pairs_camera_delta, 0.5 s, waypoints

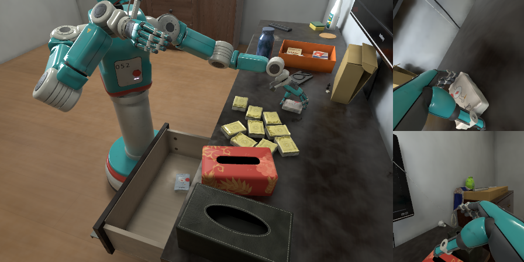R -60 -189 481, 93 32 17, 4 36 -93, 63, tips 10 -8 81, 14 69 82, 3 70 83, -8 70 80, -19 69 68. L 364 -96 881, 12 80 59, -86 -21 46, 63, tips 10 12 80, 14 -72 81, 2 -72 82, -8 -73 79, -19 -70 67. Camera 1022, 0 -76 -65

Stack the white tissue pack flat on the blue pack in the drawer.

R: position x=+0 y=+0 z=+0 rotation rx=+0.0 ry=+0.1 rz=+0.0 | L: position x=-1 y=-5 z=-4 grip=-15 thumb thumb_x=+0 thumb_y=-11 thumb_z=+3 index index_x=+0 index_y=+5 index_z=+1 middle middle_x=+0 middle_y=+3 middle_z=+1 ring ring_x=+0 ring_y=+8 ring_z=+2 little little_x=+0 little_y=+5 little_z=+3
